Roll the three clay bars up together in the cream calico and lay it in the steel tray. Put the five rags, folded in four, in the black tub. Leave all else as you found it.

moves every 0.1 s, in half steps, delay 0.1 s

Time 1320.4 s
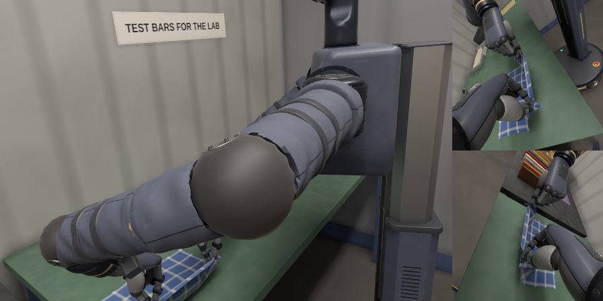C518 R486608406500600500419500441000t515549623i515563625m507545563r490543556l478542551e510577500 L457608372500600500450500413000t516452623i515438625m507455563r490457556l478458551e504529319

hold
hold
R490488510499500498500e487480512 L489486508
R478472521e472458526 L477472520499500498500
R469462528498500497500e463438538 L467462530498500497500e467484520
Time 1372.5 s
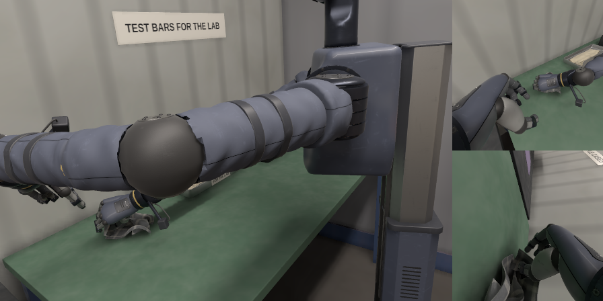C518 R401621464442569542428479434011t515528624i515565625m506543575r490540566l478540559e503564509 L414570409534586537563508422021t515478624i515427625m506457574r490460566l479461559e482526338

Rt500504500i500496500
Rt500504500i500496500
Rt500504500
Rt500504500i501496500
Rt500504500i501496500
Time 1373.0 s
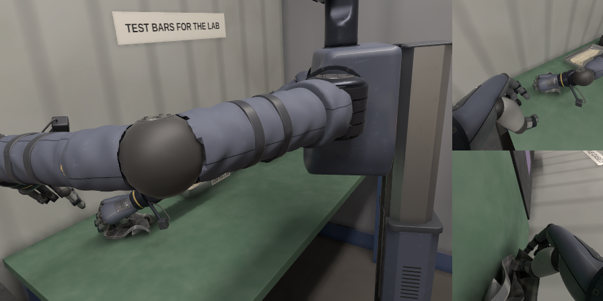C518 R401621464442569542428479434002t515535624i516560625m506543575r490540566l478540559e503564509 L414570409534586537563508422021t515478624i515427625m506457574r490460566l479461559e482526338

Rt500504500i501496500
Rt500504500i500496500
Rt500504500i500496500
Rt500504500i500496500
Rt500506500i501495500
